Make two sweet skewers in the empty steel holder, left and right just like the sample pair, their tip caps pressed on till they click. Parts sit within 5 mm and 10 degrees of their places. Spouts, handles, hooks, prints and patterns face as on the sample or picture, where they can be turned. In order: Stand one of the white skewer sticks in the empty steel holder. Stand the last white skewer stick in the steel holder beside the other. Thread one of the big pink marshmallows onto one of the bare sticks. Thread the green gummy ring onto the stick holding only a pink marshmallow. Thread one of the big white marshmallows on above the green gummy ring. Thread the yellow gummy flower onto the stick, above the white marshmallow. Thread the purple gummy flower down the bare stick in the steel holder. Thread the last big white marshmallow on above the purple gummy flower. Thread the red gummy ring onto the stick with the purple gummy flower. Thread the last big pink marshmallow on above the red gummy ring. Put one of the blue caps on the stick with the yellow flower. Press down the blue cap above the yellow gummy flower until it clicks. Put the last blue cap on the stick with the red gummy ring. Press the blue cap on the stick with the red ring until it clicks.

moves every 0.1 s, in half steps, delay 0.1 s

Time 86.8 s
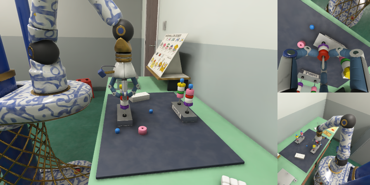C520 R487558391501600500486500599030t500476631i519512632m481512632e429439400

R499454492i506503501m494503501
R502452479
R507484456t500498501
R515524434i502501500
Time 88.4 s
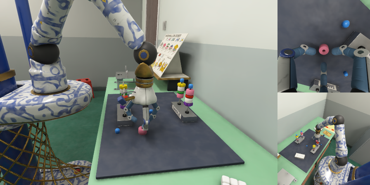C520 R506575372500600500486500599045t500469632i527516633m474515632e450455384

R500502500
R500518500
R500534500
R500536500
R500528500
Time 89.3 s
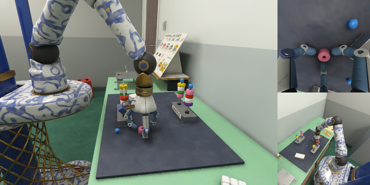C520 R506583372501600500486500599045t500469632i527516633m474515632e453459383

Rt500506500i493496500m507496500
R500502500t500510500i490494500m510494500
Rt500512500i490494500m510494500
Rt500501499i498499498m502499498
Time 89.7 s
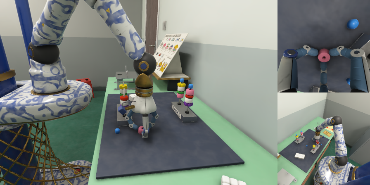C520 R506583372501600500486500599029t500477632i520511633m481511633e454459382

Rt500501498i496498496m503498496
Rt500502497i494497495m505497495
R500498500i495497497
R500488500t500504499i494497498m506497498
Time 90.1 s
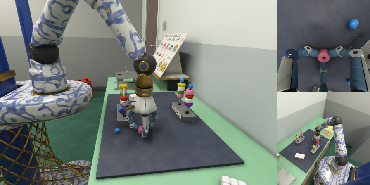C520 R506583372501600500486500599026t500478631i518510631m482510631e454459382

R500474500
R498454501m505498498
R497434503500502500500t500504498i494497497
R494412506500506500500
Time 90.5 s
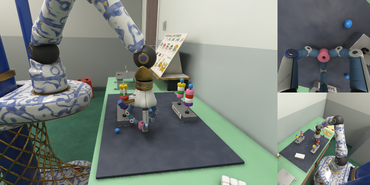C520 R506576372501600499487501599026t500479632i518510632m482510631e451456384

R491400511500508500500
R483396520501512502500
R476398529501518502500
R467406540503520501500
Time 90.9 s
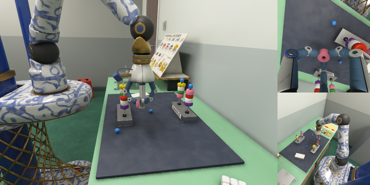C520 R503554376501600499494501600026t500479632i518510632m482510631e440446390

R457418549503520501500
R454440553501518502500
R454462555501514502500
R463482543501510502500
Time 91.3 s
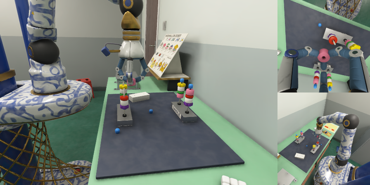C520 R494539386501600499508501600026t500479632i518510632m482510631e426437401

R476494529501506502500
R488498514
hold
hold
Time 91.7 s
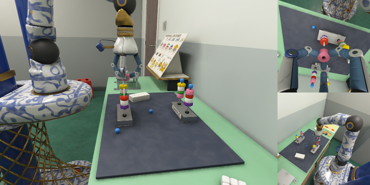C520 R489537392501600499512501599026t500479632i518510632m482510631e419435406

hold
R496518499502502499500
R491532497
R491534497500500500500
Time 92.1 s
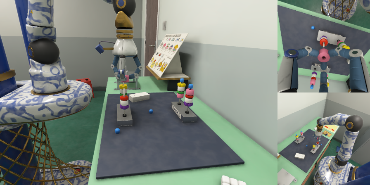C520 R488540391501600500513500599026t500479632i518510632m482510631e420435406

R496528499
R498532501
R500534500
R500522500
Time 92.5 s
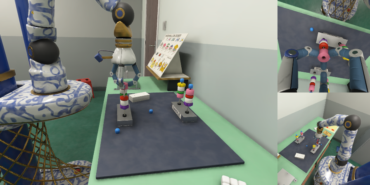C520 R488547391501600500512500599026t500479632i518510632m482510631e423436404

hold
R500502500
hold
R500504500
R500518500
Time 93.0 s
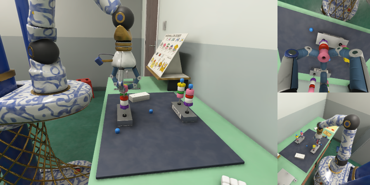C520 R488549391501600500512500599026t500479631i518510632m482510631e424436403

R499530498
R499528498
R500520500
hold
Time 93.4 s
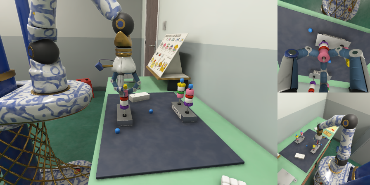C520 R487554391501600500512500599026t500479631i518510632m482510631e427437402

R500504500
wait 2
R500502500t500502499i497498498m503499499
R500500500t500501500i499500500m501500500
R500498500t500499500i501500500m499500500
R500496500t500498500i501501500m499501500
R500484500t500497500i502501500m498501500
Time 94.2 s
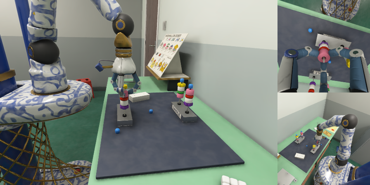C520 R487554391501600500512500599027t500478631i519511632m481511631e427437401

R505470503t500497500i502501500m498501500
R522468516t500494500i505503500m495503500
R544476532t500495501m495503501
R563498545
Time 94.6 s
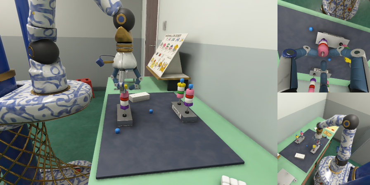C520 R489549392501600500513500599034t500474631i522513632m479512632e426437403

R572520555
R575538556m499501500
R569550551i501500500m499501500
R563562545
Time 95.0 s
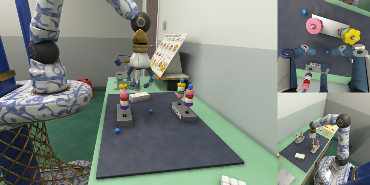C520 R504552403500600500512500599042t500470632i525515632m475514632e438442402

R555572539
R539572530
R525566519
R511552509
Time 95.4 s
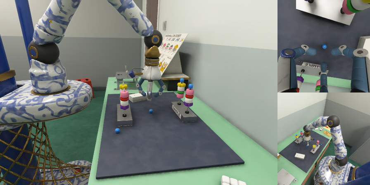C520 R515567412500600500512500599043t500470632i526515632m474515632e454452403

R505536503
R500518500
hold
hold
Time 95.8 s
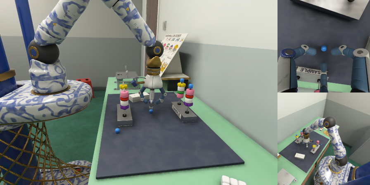C520 R517575414500600500512500599043t500470632i526515632m474515632e459456403

hold
R500520500t500506500i496498500m504498500
R500540500
R500540500m504498500
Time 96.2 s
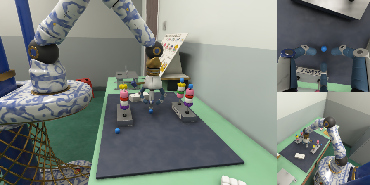C520 R517577414501600500513500599041t500472632i525514632m475515632e460457403

R500528500t500498500i500500501m500499500
R500514500t500500499i497499499m503498499
Rt500500501i498499500m502499500
Rt500501500
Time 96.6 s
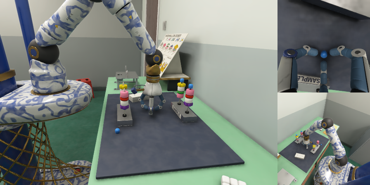C520 R517583414501600500512500599035t500475632i522513632m478512632e463460403

Rt500503499i496498498m504498498
Rt500504500i497498500m503498500
R500502500t500504501i497498501m503498501
Rt500503501i497498502m503498502
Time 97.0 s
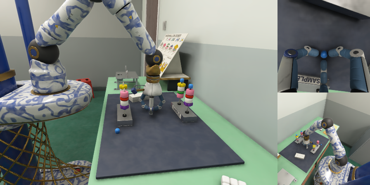C520 R517583414501600500512500599027t500478632i518511631m482510631e463460403

R500502500t500504500i496498500m504498500
Rt500504500i496497500m504497500
Rt500504500i495497500m505497500
Rt500504500
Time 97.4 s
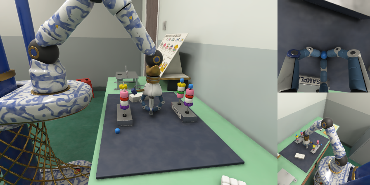C520 R517584414501600500512500599018t500482633i515508633m486508633e463461403

Rt500499500i499500500m501500500
R500498500t500501498i497498497m503499497
R498490501t500503497i494497495m506497495
R498476501500502500500t500505497i493496495m507496495
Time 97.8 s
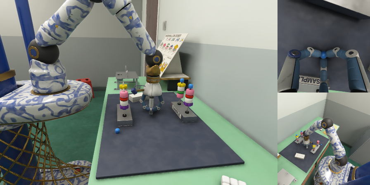C520 R517583414501600500512500599014t500484633i513507633m487507633e463461403

R496454499t500503498i495498497m505498497
R489434499500502500500t500502499i496498498m503498498
R475416500500504500500
R464406499500504500500
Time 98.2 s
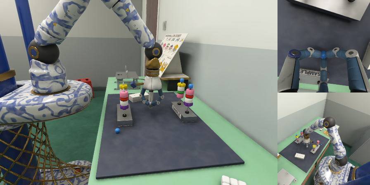C520 R516574414501600500514500599013t500484632i512507632m488507632e458455403

R449406499501504502500
R439412501501506502500
R429418502
R423426502501504502500
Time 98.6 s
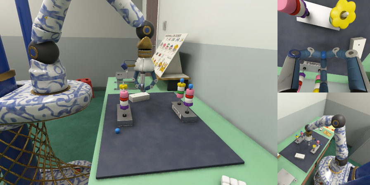C520 R506554413501600500517500598013t500484632i512507632m488506632e440443405

R425440501501504502500
R431456501501504502500
R448472500
R465484501
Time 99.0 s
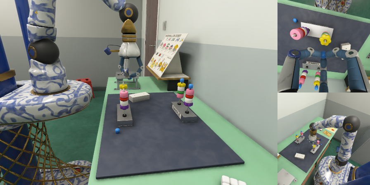C520 R490541413502600500520499598013t500484632i512507632m488506632e420434411

R481494500
hold
hold
hold
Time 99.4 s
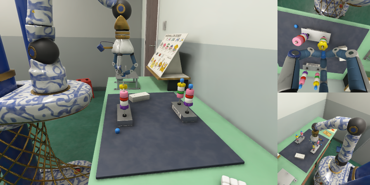C520 R484539413501600500520499598013t500484632i512507632m488506632e415433413

R501514497
R500530494
R498530494
R497524499
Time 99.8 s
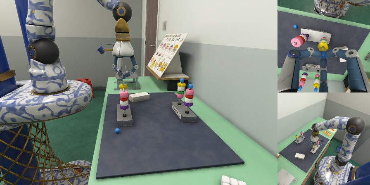C520 R485543413501600500521499598013t500484632i512507632m488506632e417434412

R499520503
R501516504
hold
Rt500503498i495497497m505498497
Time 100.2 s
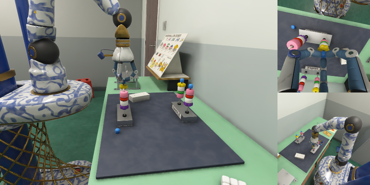C520 R485547413501600500521499598012t500484632i512507632m488506632e420434411

hold
Rt500504498i494497496m507497496
Ri495497497m505498497
Rt500501499i498499499m502499499
R498500501t500499500i501500500m499500500
R498498501t500498500i501501500m499501500
R500496500t500498500i502501500m498501500
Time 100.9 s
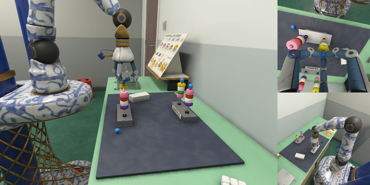C520 R484547413501600500521500598013t500484631i512507632m488506632e420434411

R500484500t500497500i503502500m497502500
R500472500t500496500i505503500m495503500
R500478500t500497501m496503501
Ri503502501
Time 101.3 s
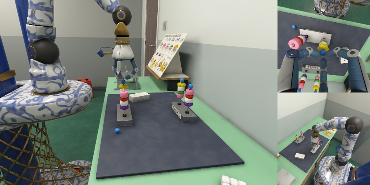C520 R484544413501600500521499598020t500481632i515508632m485508632e418434412

hold
Rm499501500
Rt500504500i498499500m502499500
R499502498t500506500i496498500m504498500
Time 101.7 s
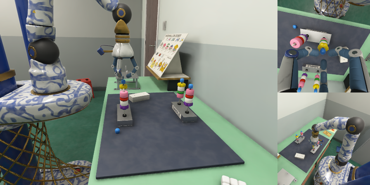C520 R484543413501600500521499598025t500479633i518510633m482510632e417434412

R501502497i495498500
R501502496t500504500i496498500m504498500
R501504496t500504500i496497500m504498500
Rt500504500i496497500m504498500
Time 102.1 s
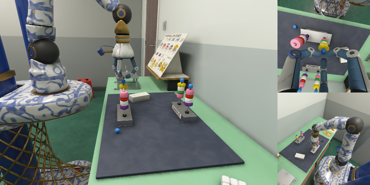C520 R485543412501600500521499598014t500485633i513508633m487508632e418434412

R500504500t500504500i496497500m504497500
R500504500t500504500i495498500m504497500
R500504500t500504500i495498500m504497500
R500508500t500505500i495498500m505498500
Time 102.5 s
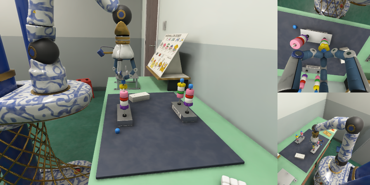C520 R485544412501600500521499598003t500491633i508505633m491505633e418434411

R499512503t500505500i496497500m505498500
R499516504t500505496i493495494m508496494
R499522504t500512490i483490485m517490485
R499526503t500519484i476485474m524486474
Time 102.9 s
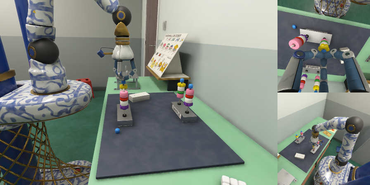C520 R485545413501600500521499598000t500493631i505504631m493504632e419434411

R499524503
R498524501i477486477
hold
hold
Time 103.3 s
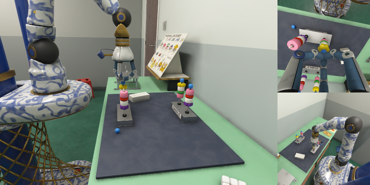C520 R484546413501600500521500598000t500494630i505504630m494504630e420434411

hold
hold
R501502502i477486478m523487478
R499488503t500510493i485490486m516491486
R501486502t500495498i501499496m500500496
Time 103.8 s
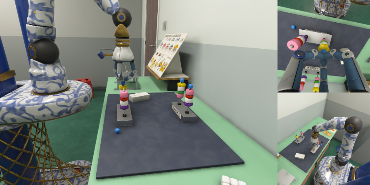C520 R484546413501600500521500598000t500494631i505504631m494503631e420434411

Rt500485502i513507501m488507501
R500506500t500484504i514508502m487508502
R500514500t500489503
R498510501
